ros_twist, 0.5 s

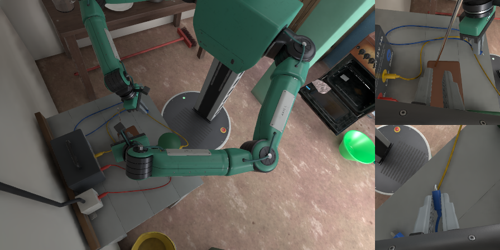R 480 -104 52, -27 40 -87, 79 61 3, 12. L 659 -18 189, -30 -64 -71, -91 42 0, 16. Base. Camera 833 242 923, -44 -16 -88, -63 76 18

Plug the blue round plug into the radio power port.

right_twist: {linear: {x: 0.009, y: 0.032, z: 0.008}, angular: {x: -0.03, y: 0.01, z: -0.73}}
right_gripper: {position: 0.000}
left_twist: {linear: {x: 0.000, y: 0.000, z: -0.002}, angular: {x: 0.00, y: 0.00, z: 0.00}}
left_gripper: {position: 0.016}
cmd_vel: {linear: {x: 0.000, y: 0.000}, angular: {z: 0.000}}
